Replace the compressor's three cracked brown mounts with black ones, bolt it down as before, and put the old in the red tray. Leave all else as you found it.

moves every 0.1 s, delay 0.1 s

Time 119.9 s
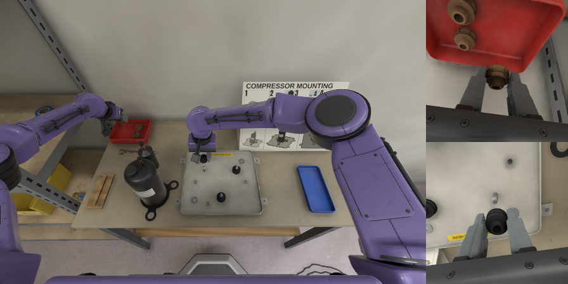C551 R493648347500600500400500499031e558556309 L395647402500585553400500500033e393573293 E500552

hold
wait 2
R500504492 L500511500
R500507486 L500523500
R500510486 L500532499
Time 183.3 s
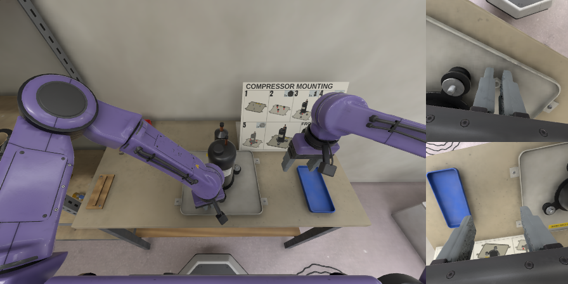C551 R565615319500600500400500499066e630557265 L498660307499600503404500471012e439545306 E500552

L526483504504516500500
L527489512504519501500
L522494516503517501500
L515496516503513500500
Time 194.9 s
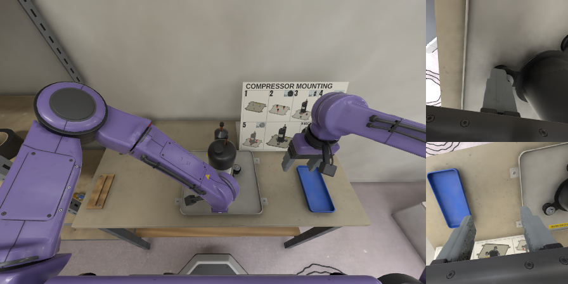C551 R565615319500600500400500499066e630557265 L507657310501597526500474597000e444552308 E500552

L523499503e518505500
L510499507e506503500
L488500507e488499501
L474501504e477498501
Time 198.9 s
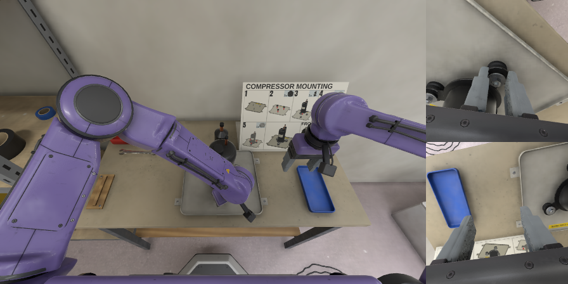C551 R565615319500600500400500499066e630557265 L511658312489597522411500454013e457546305 E500552

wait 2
L500500500500501500500
L500500500500504500500
L499500500500507500500
L499500499500510500500
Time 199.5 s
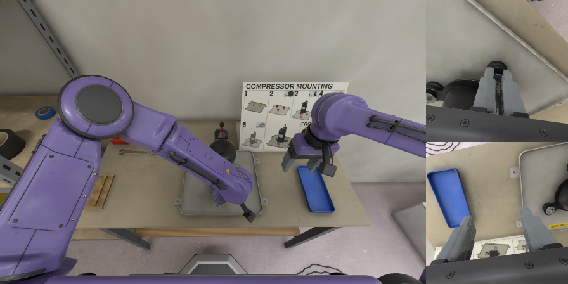C551 R565615319500600500400500499066e630557265 L511658312489597522410500456012e456546305 E500552

L499500499500510500500
L499500499500510500500
L499500499500511500500
L499500499500517500500e489502503
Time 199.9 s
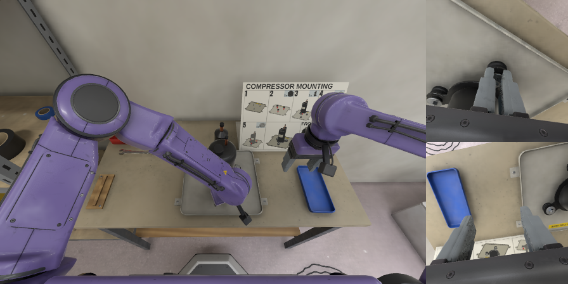C551 R565615319500600500400500499066e630557265 L511658312492597523406500467012e455546305 E500552

L498500499500523500500
L498500499500528500500e481505505
L497500500500529500500
L497500500500530500500
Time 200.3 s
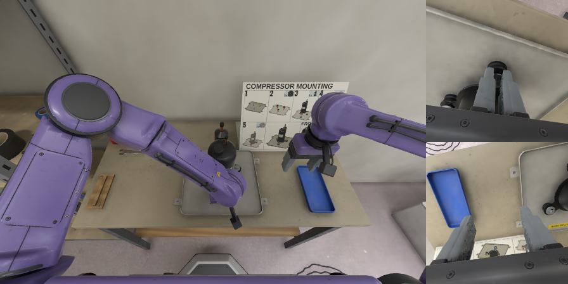C551 R565615319500600500400500499066e630557265 L510658312499597525400500496012e449547307 E500552

L497500500500529501500e481504503
L497500500500529501500
L497500501500529501500
L497500501500530500500e479506502
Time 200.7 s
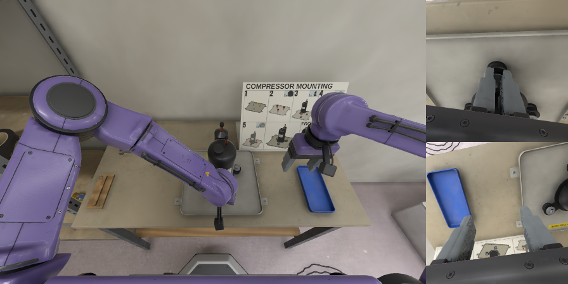C551 R565615319500600500400500499066e630557265 L509658312508597523405500532013e442549307 E500552

L497500502500530500500
L498500502500529500500
L498500502500529500500e481507501
L498500502500529500500
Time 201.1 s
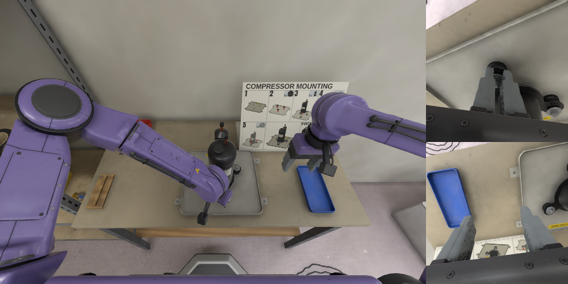C551 R565615319500600500400500499066e630557265 L508658312516597518423501564013e435551308 E500552

L498500502500528500500
L499500502501519500500
L499500501501510501500
hold
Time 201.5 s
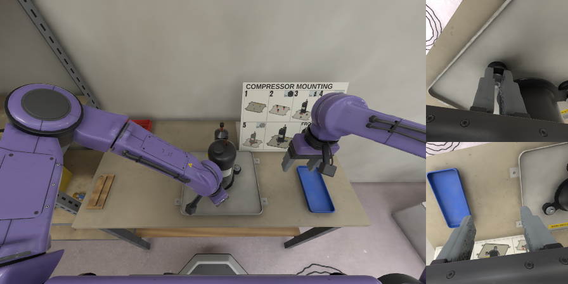C551 R565615319500600500400500499066e630557265 L508658313521597513445501584013e431553308 E500552

hold
L500500500500500500500
hold
hold
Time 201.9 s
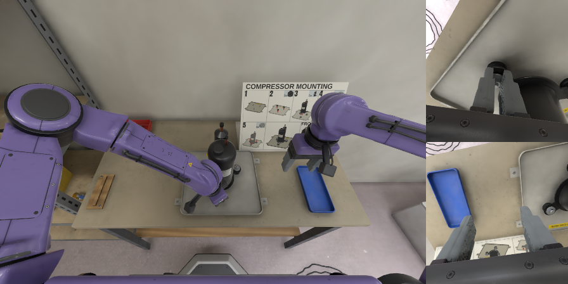C551 R565615319500600500400500499066e630557265 L508658313520597513447500585013e431552308 E500552

hold
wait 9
L500500501500500500513
hold
hold
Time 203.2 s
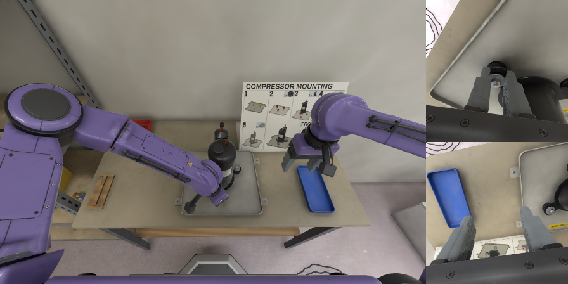C551 R565615319500600500400500499066e630557265 L508658313520597513446500584026e431553308 E500552

hold
L499495499
L498487499
L492479500499496500500e487486493
L482475502497490501500e478484490
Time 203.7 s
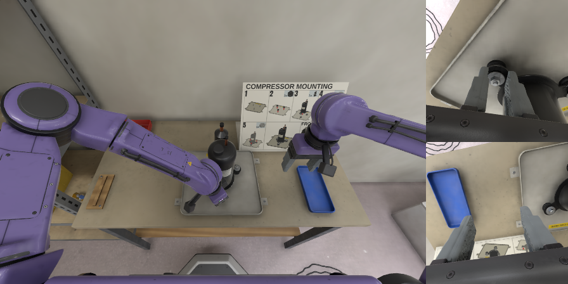C551 R565615319500600500400500499066e630557265 L507655313520597513446500584026e429550307 E500552

L469472503495483502500e469479485
L458468504493478502500e462476479
L451465505492474503500e458475474
L448464505492472503500e457477469
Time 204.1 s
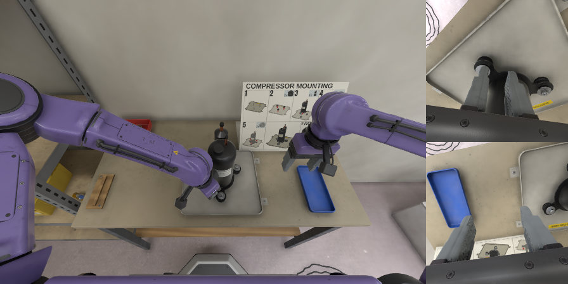C551 R565615319500600500400500499066e630557265 L496644314516598511429504570026e416541300 E500552

L447464505492472504540e459478466
L447464505492472504500e463482464
L448463505493472505500e466483463
L449464505494472506500e471485463
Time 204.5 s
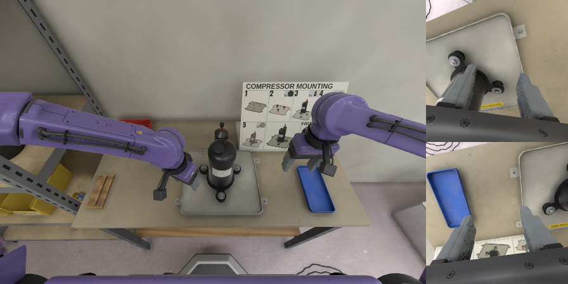C551 R565615319500600500400500499066e630557265 L476630316510599506409506540066e401534286 E500552

L453467504495474505500e477488465
L459472503495477505500e482491470
L467478503496482504500
L476484503497487504500
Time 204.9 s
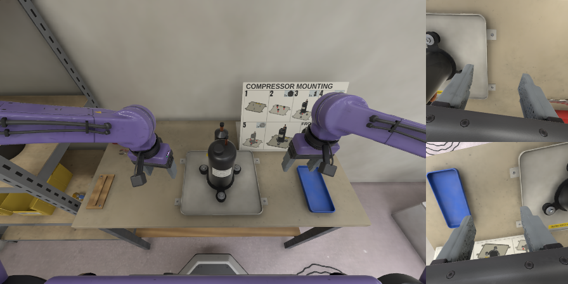C551 R565615319500600500400500499066e630557265 L460619318503600502401503510066e392531274 E500552

L485490502498492503500
L492495501499495502500
L497498500500498501500
L499500500
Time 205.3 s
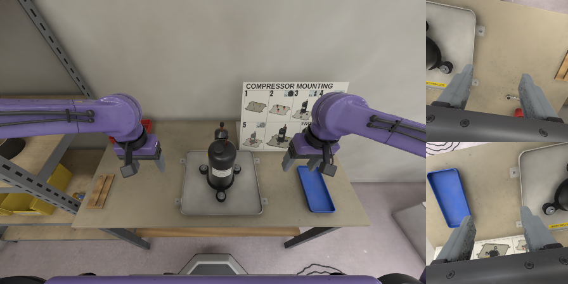C551 R565615319500600500400500499066e630557265 L455615318500600500400500499066e392530272 E500552

hold
hold
hold
hold
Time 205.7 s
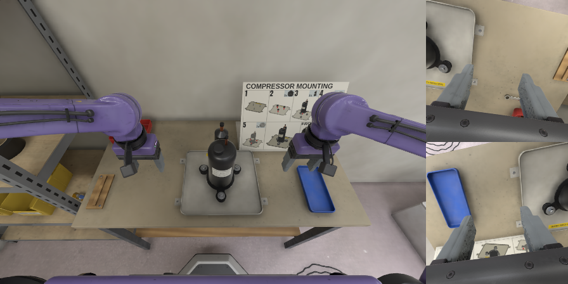C551 R565615319500600500400500499066e630557265 L455615318500600500400500499066e392529272 E500552

hold
hold
hold
hold
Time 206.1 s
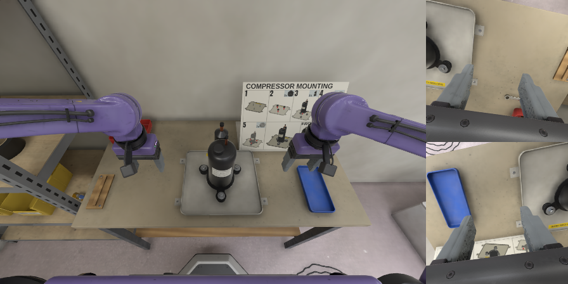C551 R565615319500600500400500499066e630557265 L455615318500600500400500499066e392529272 E500552

done
